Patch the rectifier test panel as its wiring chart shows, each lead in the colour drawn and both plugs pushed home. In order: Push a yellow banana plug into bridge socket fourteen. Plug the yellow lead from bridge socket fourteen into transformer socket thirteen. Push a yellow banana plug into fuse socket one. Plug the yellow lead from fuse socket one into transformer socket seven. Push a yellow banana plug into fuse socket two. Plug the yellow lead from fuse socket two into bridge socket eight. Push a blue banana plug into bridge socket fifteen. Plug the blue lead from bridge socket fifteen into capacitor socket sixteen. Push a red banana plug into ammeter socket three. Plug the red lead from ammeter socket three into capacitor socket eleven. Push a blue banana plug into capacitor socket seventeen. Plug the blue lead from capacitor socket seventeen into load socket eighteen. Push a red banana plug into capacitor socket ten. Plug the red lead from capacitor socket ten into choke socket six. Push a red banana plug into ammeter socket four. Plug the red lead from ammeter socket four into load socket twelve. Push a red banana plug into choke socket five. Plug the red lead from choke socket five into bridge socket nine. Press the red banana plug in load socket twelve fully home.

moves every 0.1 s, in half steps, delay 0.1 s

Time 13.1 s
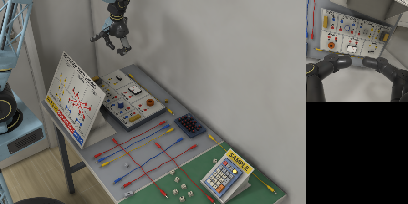C541 R466748628489599511419485557019t500478658i530623659m500520660r470623659e403619550

R580496487515466505500
R580500487518464504500
R582504488518466504500
R586518489516468503500
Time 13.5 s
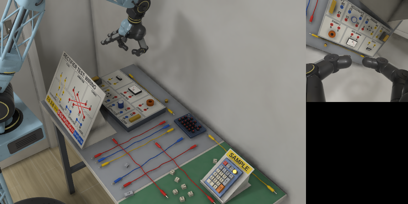C541 R480748626483597518409477536019t500478658i530623659m500520660r470623659e416625547

R588532489514472503500
R592546489515474501500
R596554486515476501500
R593564487515478501500
